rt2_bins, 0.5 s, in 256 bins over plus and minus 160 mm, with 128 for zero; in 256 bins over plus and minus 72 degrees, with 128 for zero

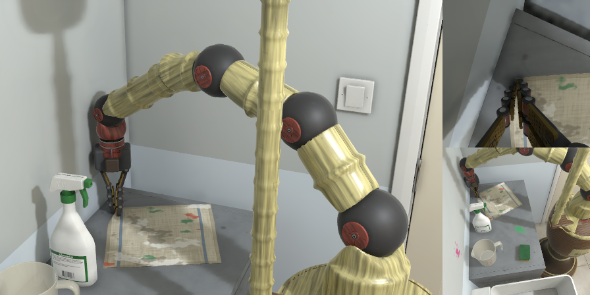R 336 693 19, 0 -1 -100, 41 -91 1, 2. Camera -1090 -57 960, 86 28 -43, 32 -95 2

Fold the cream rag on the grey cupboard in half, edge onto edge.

0 133 118 162 137 129 119 255
